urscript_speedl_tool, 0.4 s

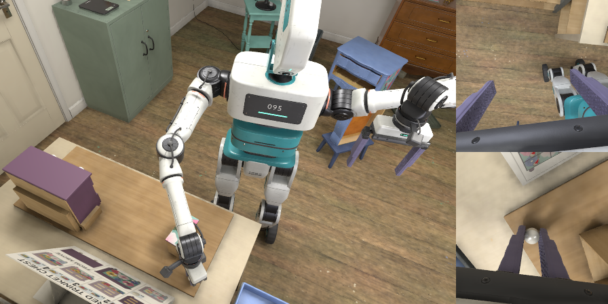R -36 1066 347, 0 100 0, -49 0 87, 23. L 476 639 532, 0 100 0, -99 0 16, 128. Base. Camera 1106, 6 75 65, 100 -8 0

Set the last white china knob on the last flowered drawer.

speedl(in_tool([-0.009, 0.034, -0.185, 0.00, 0.01, -1.12]), a=5) # right
rq_move(255) # right
speedl(in_tool([0.000, 0.000, 0.000, 0.00, 0.00, 0.00]), a=5) # left
rq_move(0) # left
set_base([0.000, 0.000, 0.000])
